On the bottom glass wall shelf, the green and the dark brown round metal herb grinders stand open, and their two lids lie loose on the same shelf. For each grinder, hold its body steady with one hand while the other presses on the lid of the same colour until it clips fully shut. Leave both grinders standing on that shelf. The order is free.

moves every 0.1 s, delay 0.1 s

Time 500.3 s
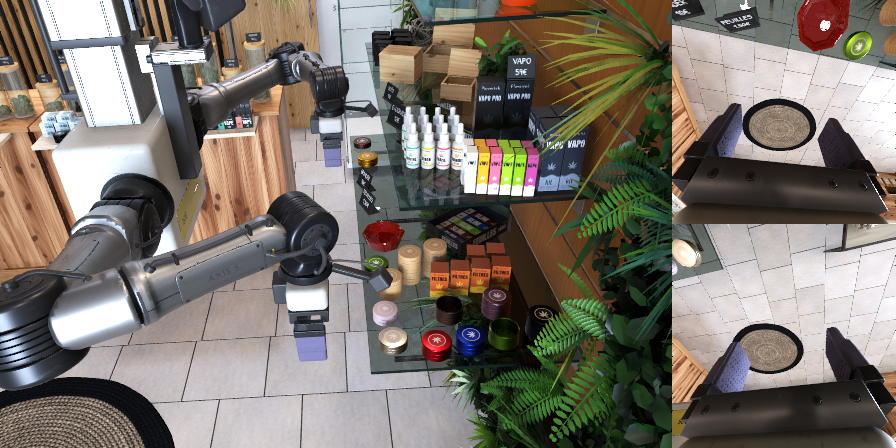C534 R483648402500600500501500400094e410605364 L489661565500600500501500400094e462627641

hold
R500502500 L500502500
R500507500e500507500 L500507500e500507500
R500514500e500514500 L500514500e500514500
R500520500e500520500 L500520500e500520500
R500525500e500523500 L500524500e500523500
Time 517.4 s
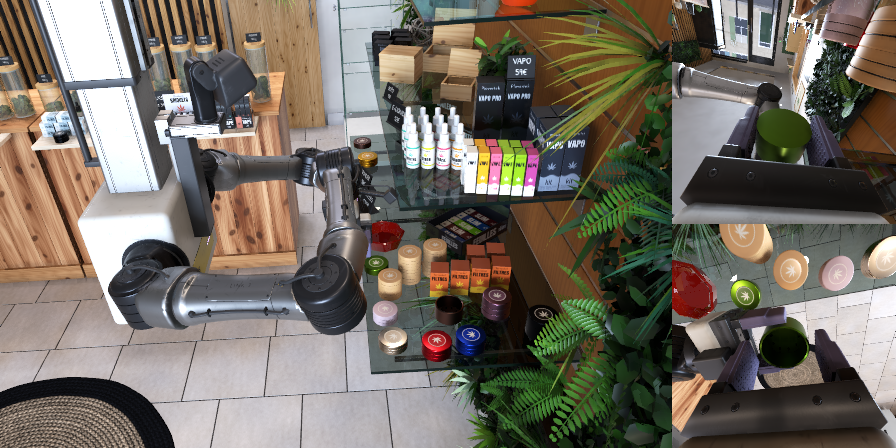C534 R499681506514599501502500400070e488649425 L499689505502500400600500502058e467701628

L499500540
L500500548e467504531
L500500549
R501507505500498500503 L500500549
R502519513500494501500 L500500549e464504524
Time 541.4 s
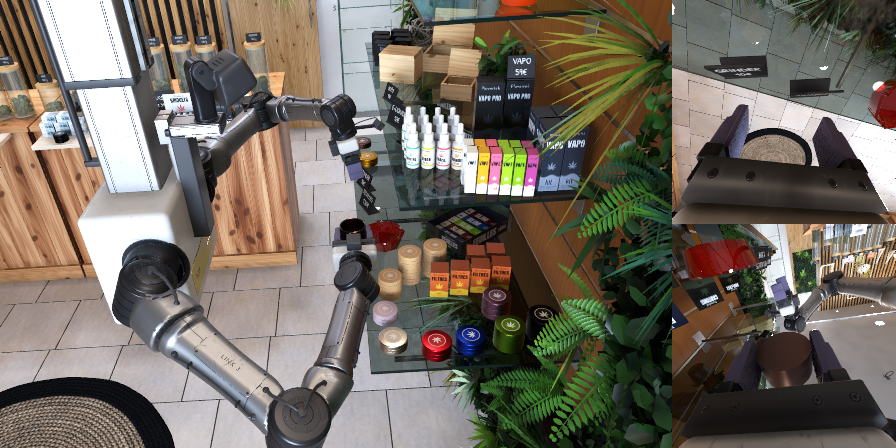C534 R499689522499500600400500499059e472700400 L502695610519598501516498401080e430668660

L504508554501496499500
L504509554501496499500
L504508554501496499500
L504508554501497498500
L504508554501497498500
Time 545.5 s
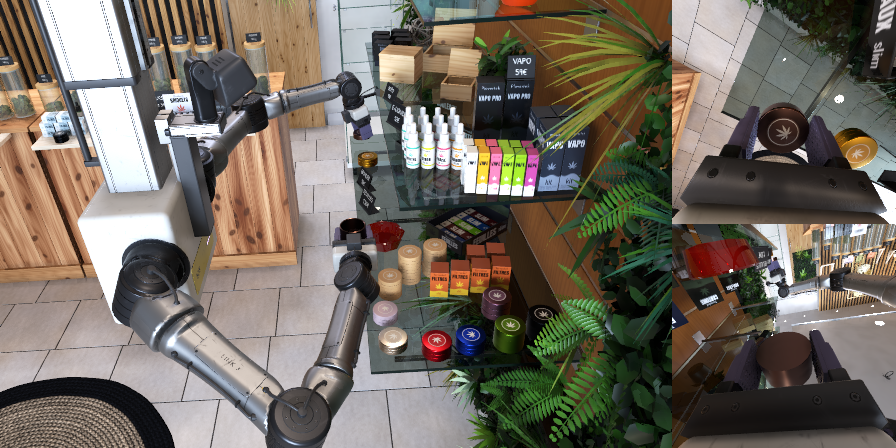C534 R499689522499500600400500499059e472700400 L512704693524597509536500407057e425669661

L497485473500503500500
L496488460500503500500
L495488452499503500500
L495489446499504500500
L494491445499504500500
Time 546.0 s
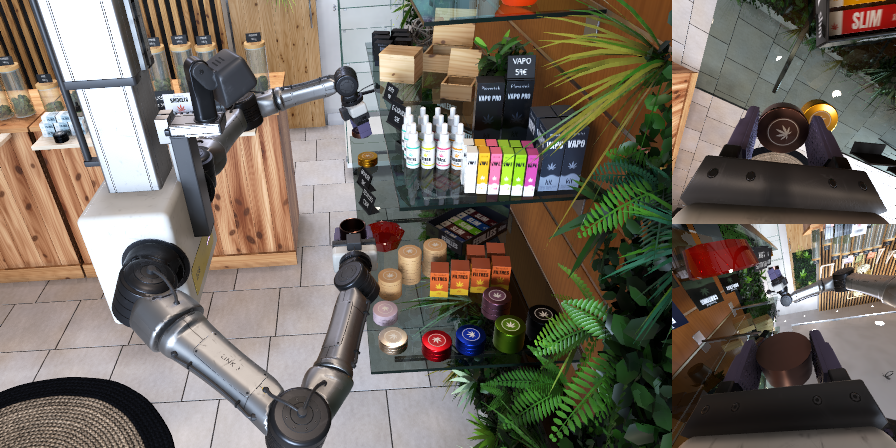C534 R499689522499500600400500499059e472700400 L510697672525597508531500405057e419669663

L494492444499504500500
L495492445499503500500
Re500501500 L495492444499503500500e505496499
L495493444499504500500
L495493444499504500500
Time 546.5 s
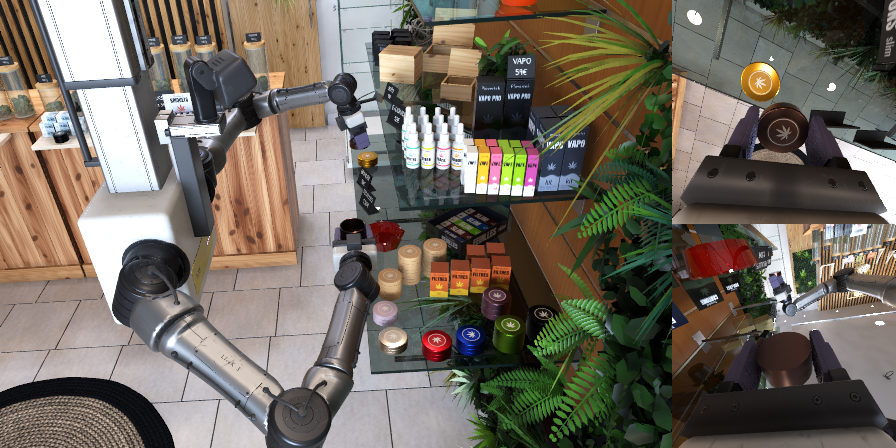C534 R499689522499500600400500499059e472700400 L508693643526596506525499403057e420667662

L495494445499504501500
L496494444498504501500
L496494444498503500500
L496494444499503500500
L496494444499504499500e528495489
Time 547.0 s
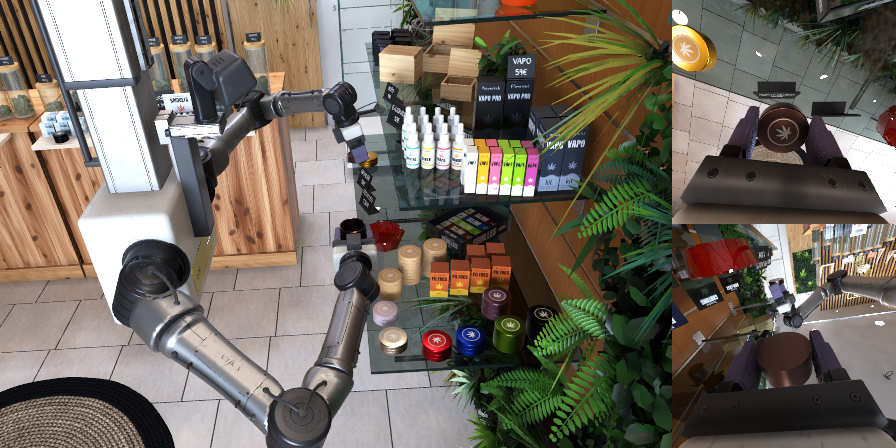C534 R499689522499500600400500499059e472700400 L506690614526597503519498402057e431667659

L496494444499505499500e530493487
L496494445498504500500e532493485
L496494445498504500500e535493481
L496494444498504499500e536492478
L496493444498504499500
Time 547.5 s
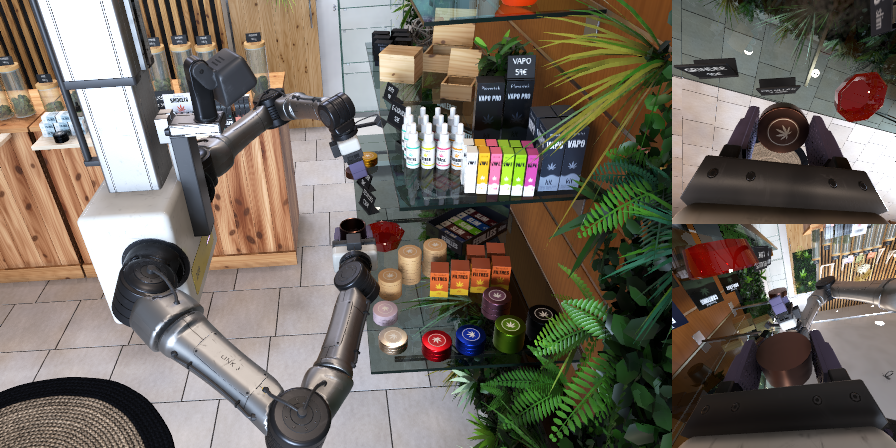C534 R499690522499500600400500499059e472700400 L505687585527596499511496401057e448663651

L496491445498504500500
L496491446499504500500
L496490445500504500500
L495490445500504500500
L495489446500503500500
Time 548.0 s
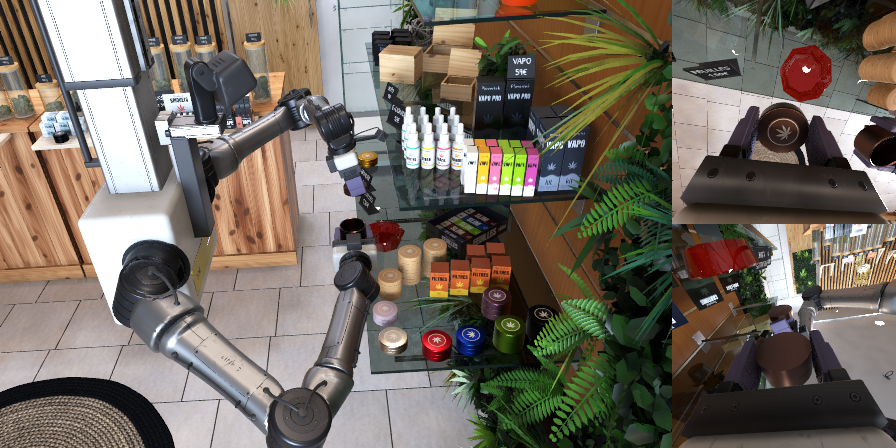C534 R499689522499500600400500499059e472700400 L503682556527596496505495400057e469658634

L495489447500502500500e531484455
L495489447501502500500e528481452
L495492447503501501500
L495495449504501501500
L497498459
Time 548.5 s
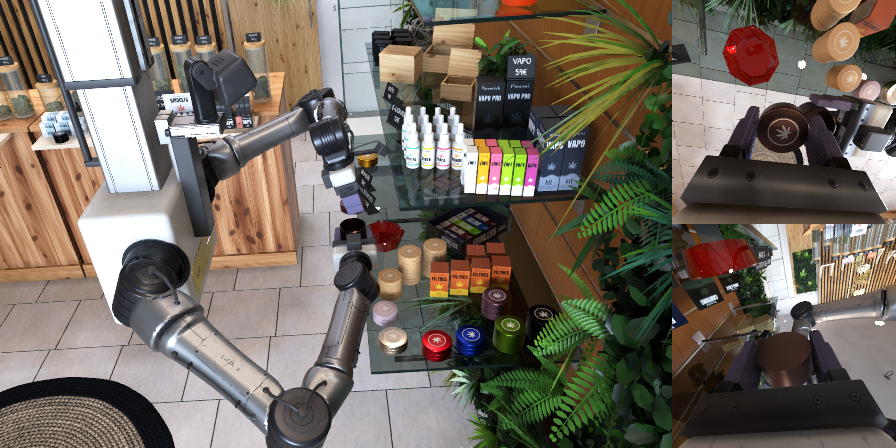C534 R499689522499500600400500499059e472700400 L501677528526597499502499400057e484650608

L499499472501500500500e507487473
L499500486e502490487
Le500495496
L500500500
hold
